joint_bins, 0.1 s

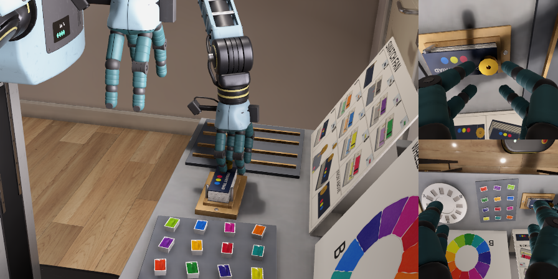R joints 137 79 -107 115 -69 112 129, 366 -348 320, 0 0 -100, 0 100 0, 112, tips 19 -66 131, 19 66 131, -19 66 131, -19 -66 131. L joints 104 -9 -125 69 -66 60 151, 486 -78 63, 8 -1 -100, 13 99 0, 33, tips 19 24 131, 19 -24 131, -19 -24 131, -19 23 131. Torso joints 636. Base. Camera 579 -1092 611, -13 89 -44, 99 16 3

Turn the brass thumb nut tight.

128 128 128 128 128 128 128 255 128 128 128 128 128 128 128 128 128 128 128 128 128 128 128 128 128 128 128 61 128 124 128 128 132 128 128 132 128 128 125 128 128 128 128 128
